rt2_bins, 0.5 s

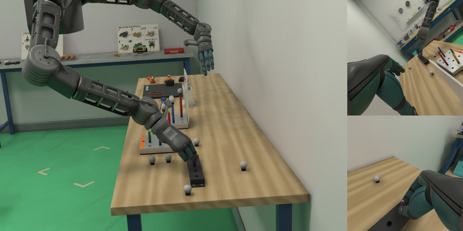R 478 -470 50, 45 25 -86, 47 -88 -1, 0, tips 15 36 124, 16 56 125, 7 44 71, -10 40 62. L 582 62 243, 7 -35 -93, 7 94 -34, 96, tips 15 12 123, 21 -106 124, 4 -106 125, -13 -107 122. Camera 398 -1870 585, 2 96 -27, 100 -3 -6

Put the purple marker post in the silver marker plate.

0 120 189 169 127 127 139 255 128 128 128 128 128 128 128 128 125 128 129 125 128 128 128 128 128 128 0 128 128 128 128 128 128 128 128 128 128 128 128
